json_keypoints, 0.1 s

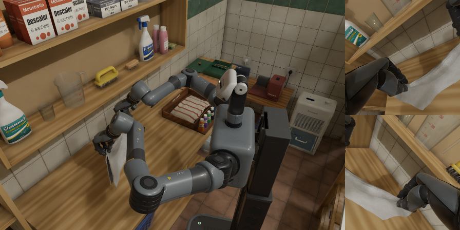R 591 -101 1115, 0 -1 -100, 100 -2 0, 0, tips 16 35 125, 24 52 125, 6 52 125, -14 43 56. L 588 108 1112, 0 1 -100, -100 0 0, 0, tips 15 -37 124, 24 -52 125, 6 -53 125, -13 -47 121. Base. Camera 102 841 1969, 18 -76 -62, -97 -23 0
{"right": {"points": [590.8, -100.3, 1234.7, 580.6, -101.0, 1114.7, 600.9, -101.3, 1114.7], "thumb": [16.4, 35.0, 124.6], "index": [23.9, 52.0, 125.4], "middle": [5.6, 51.5, 124.6], "ring": [-13.6, 42.8, 56.2]}, "left": {"points": [588.8, 106.3, 1231.9, 578.5, 107.7, 1111.9, 598.5, 107.6, 1111.9], "thumb": [15.0, -37.1, 124.3], "index": [23.9, -52.3, 125.5], "middle": [5.6, -53.2, 125.1], "ring": [-12.6, -47.1, 120.9]}, "base": [0.0, 0.0, 0.000]}

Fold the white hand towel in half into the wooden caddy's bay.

{"right": {"points": [590.6, -100.2, 1234.6, 580.5, -101.0, 1114.7, 600.5, -101.3, 1114.6], "thumb": [19.2, 60.7, 114.8], "index": [22.9, 38.0, 120.4], "middle": [5.6, 42.6, 119.5], "ring": [-13.4, 42.7, 56.4]}, "left": {"points": [588.8, 106.3, 1232.1, 578.4, 107.6, 1112.1, 598.4, 107.6, 1112.0], "thumb": [19.2, -62.0, 114.8], "index": [23.0, -37.9, 119.6], "middle": [5.6, -46.2, 121.6], "ring": [-12.2, -47.0, 120.8]}}
